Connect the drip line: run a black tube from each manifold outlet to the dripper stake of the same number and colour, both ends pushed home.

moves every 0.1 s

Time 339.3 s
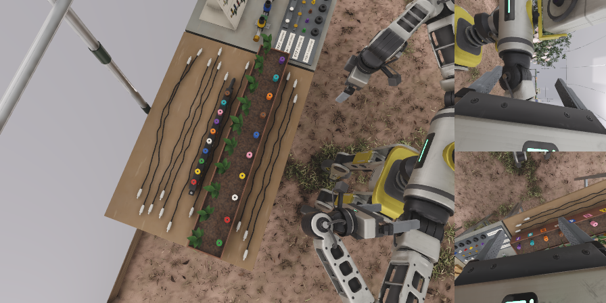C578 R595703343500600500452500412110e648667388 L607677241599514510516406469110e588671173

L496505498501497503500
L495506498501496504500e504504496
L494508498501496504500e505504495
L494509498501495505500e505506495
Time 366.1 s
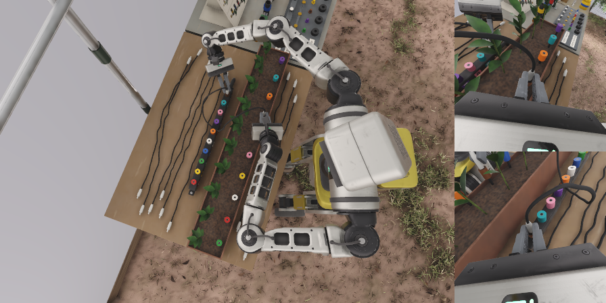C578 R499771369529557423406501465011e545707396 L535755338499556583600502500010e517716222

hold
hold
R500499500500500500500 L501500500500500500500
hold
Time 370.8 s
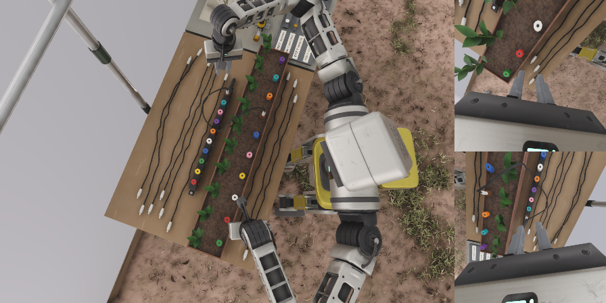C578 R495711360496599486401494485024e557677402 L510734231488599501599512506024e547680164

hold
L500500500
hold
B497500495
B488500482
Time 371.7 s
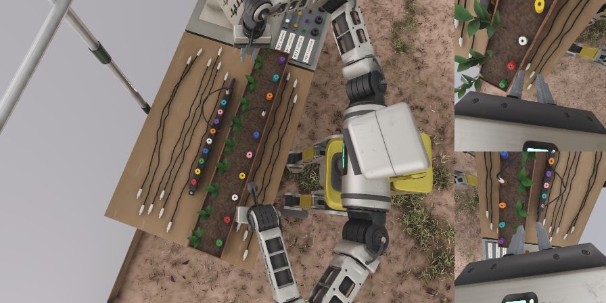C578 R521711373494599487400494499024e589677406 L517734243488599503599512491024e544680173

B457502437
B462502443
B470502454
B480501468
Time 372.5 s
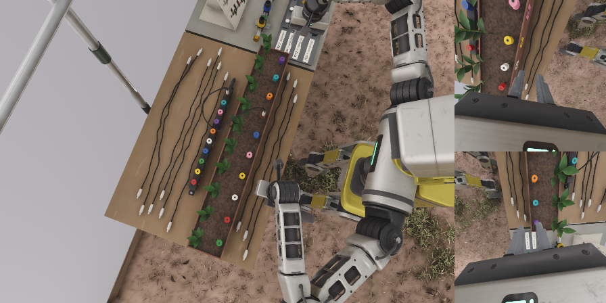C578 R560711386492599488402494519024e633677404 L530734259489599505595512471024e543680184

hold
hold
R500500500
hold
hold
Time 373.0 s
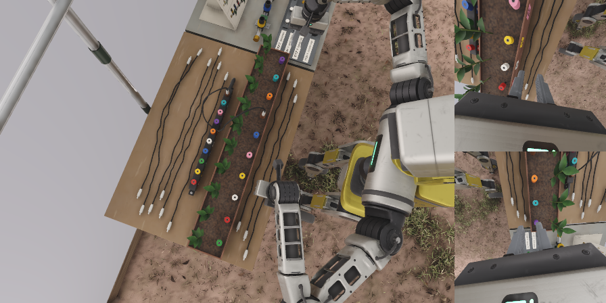C578 R560711386492599488402494519024e633677404 L531734259489599505595512472024e543680184

R502505496502500499500 L498504495499500500500
R504511490504501498500 L495509488498500500500
R506519482508501497500 L492515478496499500500
R509526476512501497500 L490520470493499501500
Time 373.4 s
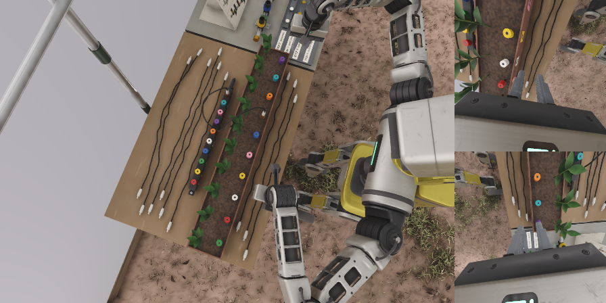C578 R562716381494600495402496520024e633677404 L529738254489599502595511472024e545682181

R512533471514502496500 L488525464491500502500
R513537470515502496500 L487527460489501503500
R513539473515502496500 L488527457487501503500
R513541478515503496500e470497492 L489527457486500502500
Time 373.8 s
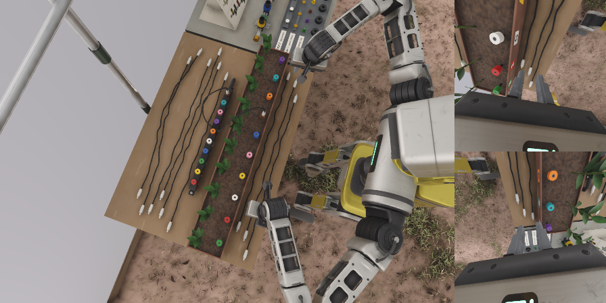C578 R567732369501598518402497522024e625677403 L523750236485598486595510469024e550687175

R513544486515504496500 L490527457486500502500e508506492
R512545493514504495500 L491526457485501502500
R511548499513505495500 L492525456485501502500
R510549503513505495500 L493526456485500502500
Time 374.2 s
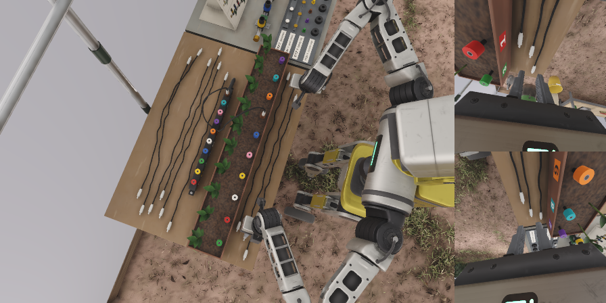C578 R573752365510592539404499527024e609680398 L519761217482592464594505467024e553691171

R509548503513505495500 L493526459486500502500
R508545503511504496500 L494526464488500501500
R506539503508503497500 L496526473491500501500
R504532502505502498500 L498523483494500501500
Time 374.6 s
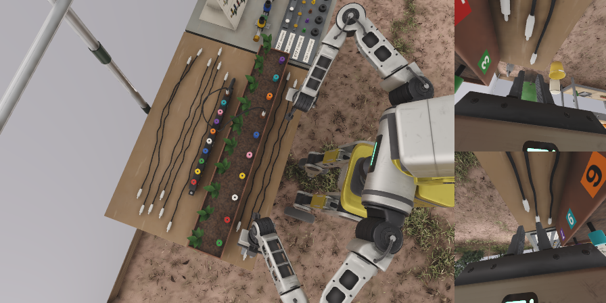C578 R576772366519583553406500533024e597691392 L516773201481583448594501466024e554695171

R502522500e490511494 L499518492
R501513500 L499513498499500500500
R500506500 L500507500
R500503500
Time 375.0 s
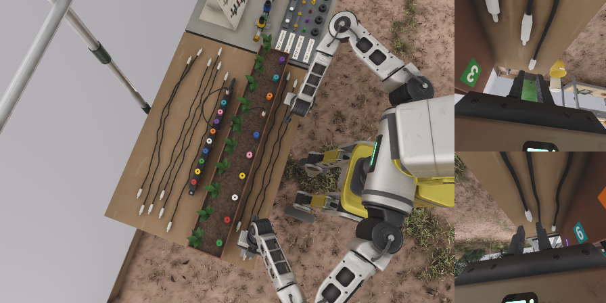C578 R577779367520582554406500534024e594695390 L516779199481582446594500466024e552697172

L500500501
hold
L500500500
hold
L500501500
R500502500 L500502500
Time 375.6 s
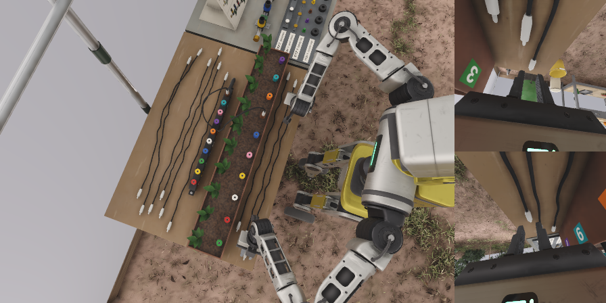C578 R577779366519582554406500534024e594695390 L516779199481582446594500466024e552697172

R500505500 L500504500
R501508500 L500508500
R501511500 L500512500
R501513500 L500513500
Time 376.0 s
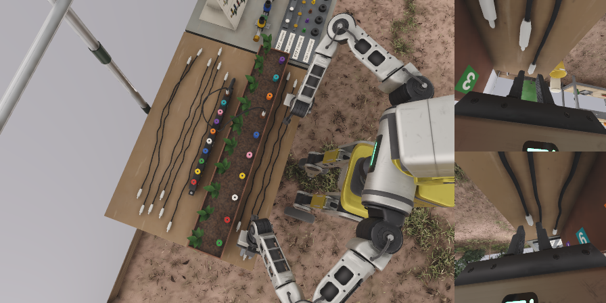C578 R577783366519582554406500534024e594697390 L516783199480582446594500466024e551698173

R501512500 L500513500500501500500
R501509500 L501510501
R501506500 L500506501
R500503500
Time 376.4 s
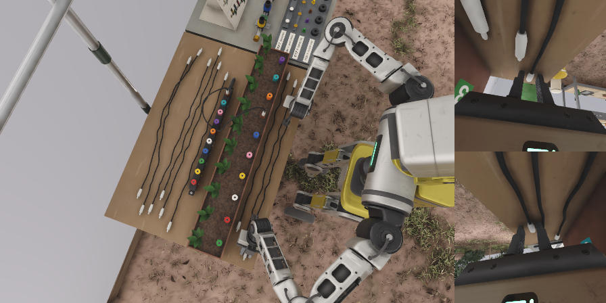C578 R578787366519582554406500534024e593700389 L516787199480582446594500465024e549699175

L500502500501500500500
hold
hold
R499501500500500500476 L500502500500500500476
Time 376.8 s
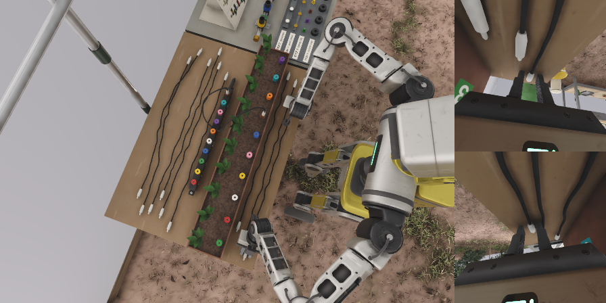C578 R578787366519582554406500534024e593700389 L516787199480582446594500465024e550699175

hold
hold
L498502500501500500500
hold
hold
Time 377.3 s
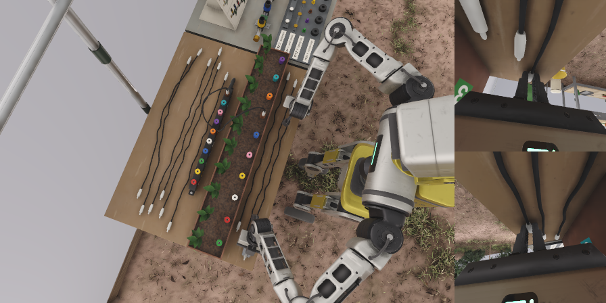C578 R577787366520582554406500534011e593700389 L517787199480582446594500466010e550699175

hold
R500500500 L498500500
R499495500 L498496500
R499487500499500500500 L499489501501501499500
R498476499497500502500 L499478504501503497500
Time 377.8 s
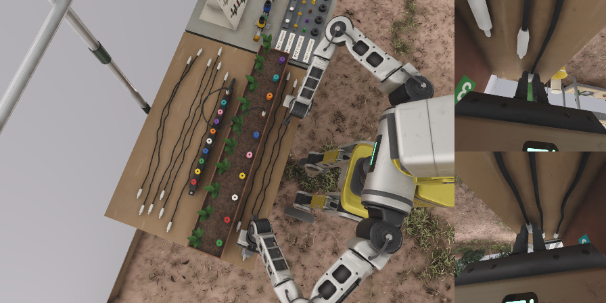C578 R577784366519582554406500534011e594698390 L516785199480582447594500465010e551699174

R497466498494499504500 L497468508502505495500
R495457497490499505500 L495460512503507492500
R493451495488498506500 L494455517504510489500
R492448495487498507500e536471517 L493452519504512488500
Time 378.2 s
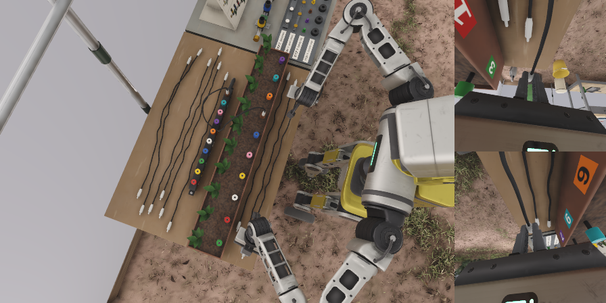C578 R575766365511590542405497532011e605687397 L514768205485587453588491454010e553694171

R492447496486498507500e538475514 L492451519504513488500
R491447496486498508500e539481512 L493452519506512488500
R491448496486498508500e536488509 L497455518508510489500
R491448498485498507500e534491507 L502458517510508490500
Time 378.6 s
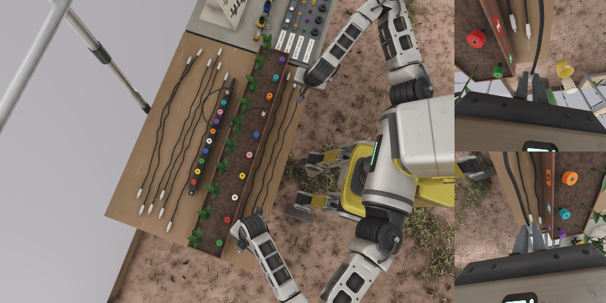C578 R571742363498598522405492530011e622678402 L512747213493593464576482438010e553687172

R491448502484499506500e531494505 L507462517513507492500
R490448506483500505500e525496503 L511466517516505493500
R489448508483500504500 L513468516517503493500
R489451509484500504500 L513468516517503493500
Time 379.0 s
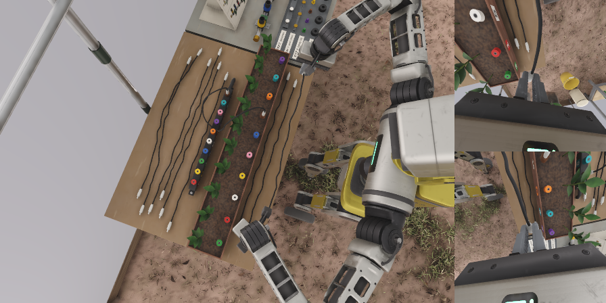C578 R567719365490599497405492531011e633676404 L516730220502599486569489428010e556684169

R490455509485500504500 L514468516518503493500
R492464508487500503500 L515468516518503493500
R494475505491500502500 L514469516517503493500
R497486503495500501500 L514469516517503493500
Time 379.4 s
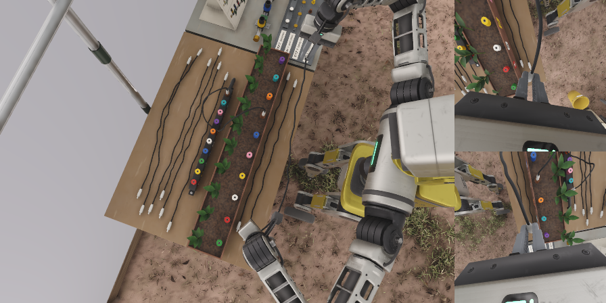C578 R563702368485596477406493533011e635675404 L522716228512598513565502424010e559684167

L514469516518503493500
R500500500 L514468516518503493500
L514468516518503493500
L514470515517503493500
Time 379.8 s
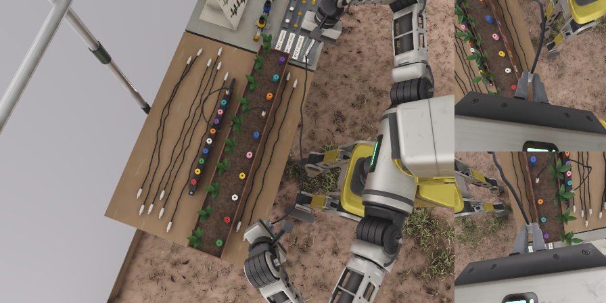C578 R563701369485596476406493533011e635675404 L529702235523590538562516423010e560683166

L513473514515502494500
L510478511512502495500e503496499
L506485507509501496500
L503491505505501498500
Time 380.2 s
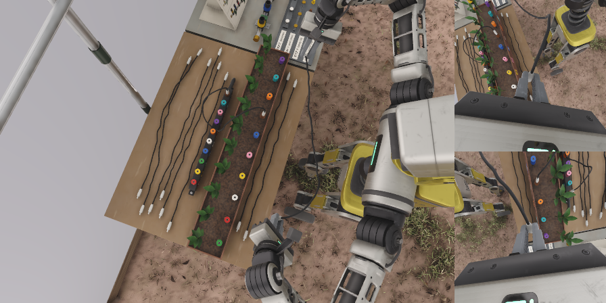C578 R563701369485596476406493533011e635675404 L533692239531579553561526425010e562682166

hold
hold
hold
hold
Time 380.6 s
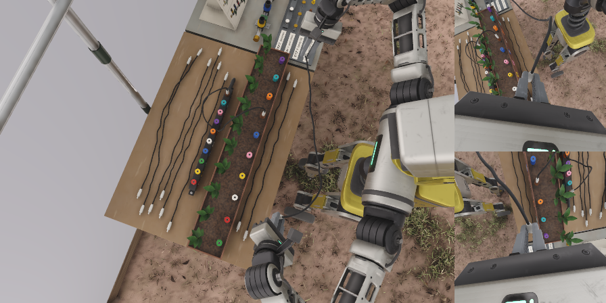C578 R563701369485596476406493533011e635675404 L533691240532578554561527425010e561682166

hold
hold
hold
B502500497
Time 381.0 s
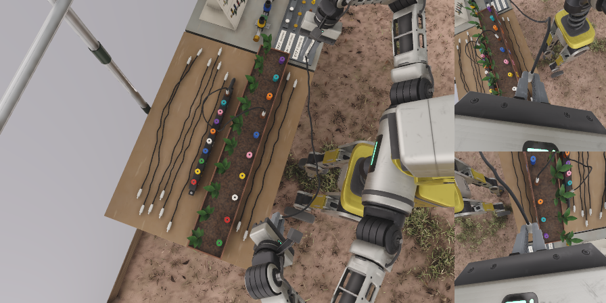C578 R563701369485596476406493533011e635675404 L533691240532578554561527425010e561682166

B509500487
L500500500 B519500471
L498501502 B529499455
R499501502 B537498443
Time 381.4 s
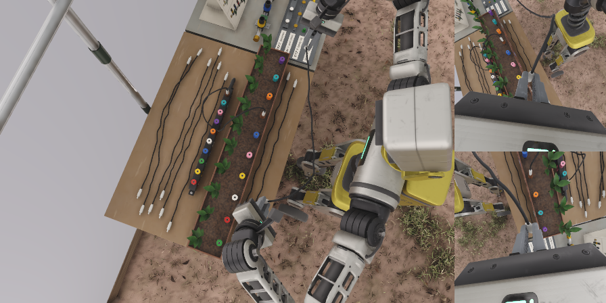C578 R564701379482596478410493542011e638675406 L522691254537578550553527419010e546682175

L499500502 B541497436
B542497435
B539498439
B532499449
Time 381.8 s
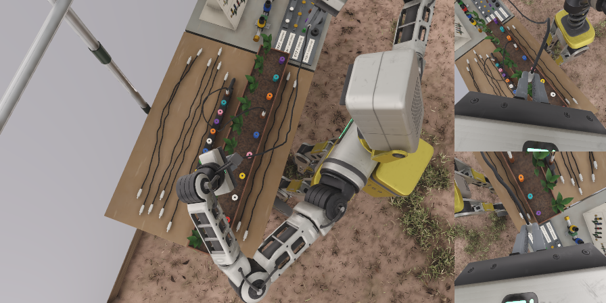C578 R569701398478596481420493559011e648675410 L503691284546578542536526411010e511682202

B523499462
B513499479
R501499499
R499499499 L501500497
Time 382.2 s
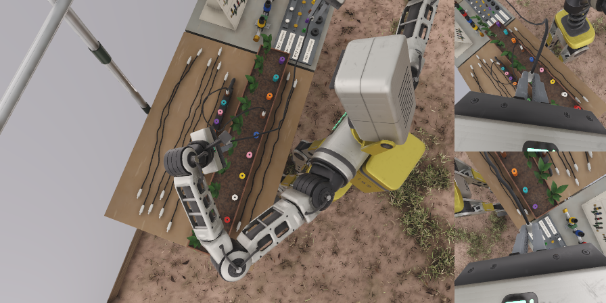C578 R572701404477596483423493563011e651675411 L499691293548578539531526409010e500682214

hold
R500500500 L500500500
hold
hold
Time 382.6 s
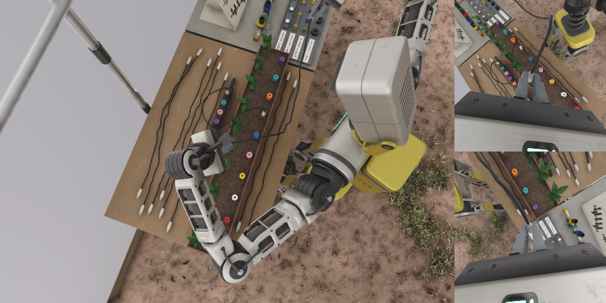C578 R572701403478596483423493563011e651675411 L500691292548578539531527409010e500682213

hold
hold
hold
hold
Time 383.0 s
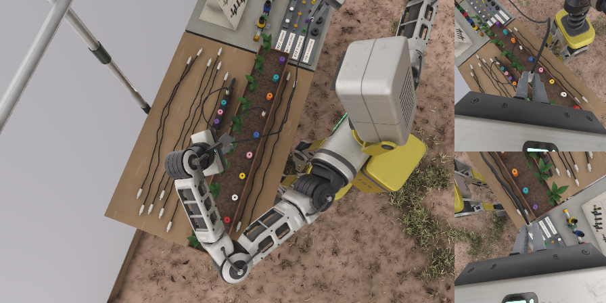C578 R572701403478596483423493563011e651675411 L500691292548578539531527409010e500682213

hold
R497504498498500501500 L499504504502500498500
R493509495495500503500 L498508509505500496500
R488516490492499505500 L497514516508500493500
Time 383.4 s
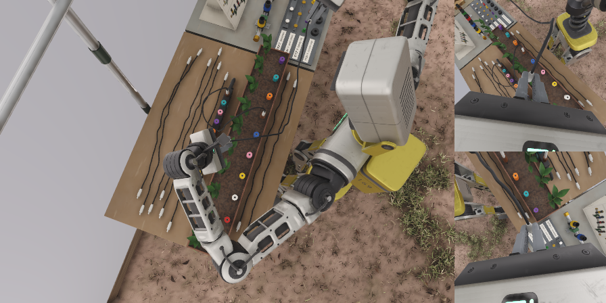C578 R570704402475594478423494563011e651676411 L499694295552574543532530410010e500683213

R484523486489499507500 L497520522511500491500
R481528482487499509500 L496524526513499489500
R480530480485499510500 L495526528515499488500
R479532478484499510500 L494527529515499488500
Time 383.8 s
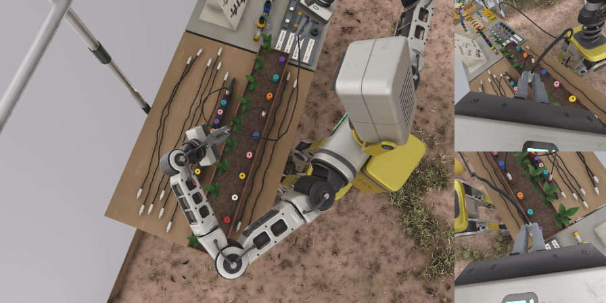C578 R561716393463583459422497563011e652683413 L497705307563554557539541418010e499687214

R479533477485500510500 L494527530515499488500
R478533477485501510500 L496524532513499488500
R479533478485501510500 L496522534510498488500
R481534482488500509500e491515503 L496517539505497489500
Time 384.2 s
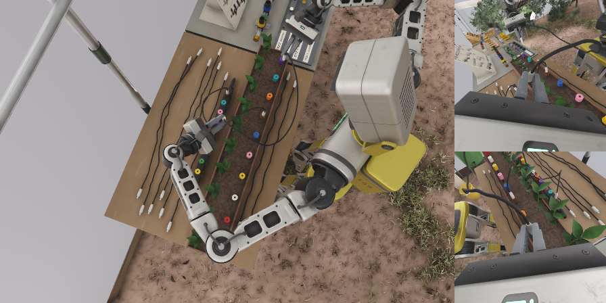C578 R552731384452566442423500564011e651691414 L495715322569531565549546426010e494692222

R484533485490500508500e492514502 L496512545501495489500
R490529490493501505500 L497507550496494490500e486501539
R495524495497501503500 L498505552492494490500e487499541
R498516498499500501500 L498506550491494491500e490498542
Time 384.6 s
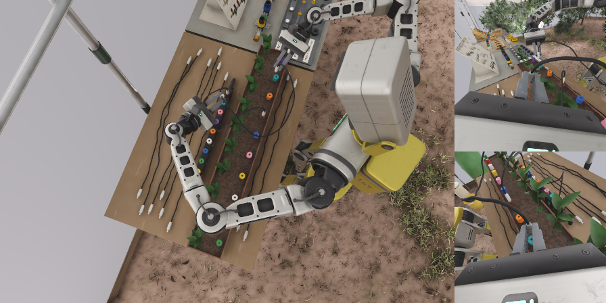C578 R548743380447557437423500564010e647696414 L494718344568525569561533428010e487693239

R500510499 L498512545490495492500
R500505500 L499522535488496496500
R500503501 L500535524485497500500
R500501500 L500544515483499503500
